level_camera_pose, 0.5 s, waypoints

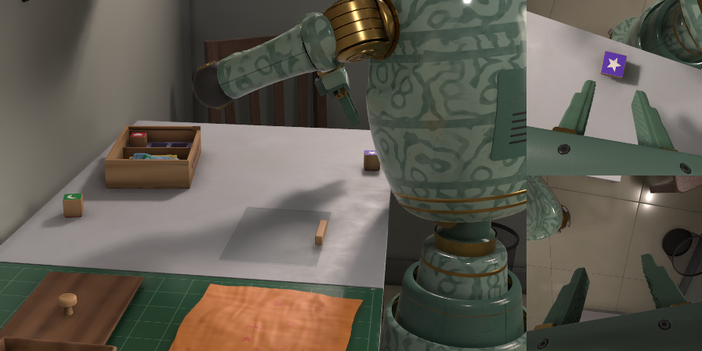R 430 501 2190, 0 100 0, -22 0 98, 58. L 200 528 1898, 43 90 -2, -7 2 -100, 41. Base. Camera 650, 0 33 94, 100 0 0
R608625798500600500478500598058 L550632724543590498493502400041 B500500500

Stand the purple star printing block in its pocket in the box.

L556641725543590498493501400058
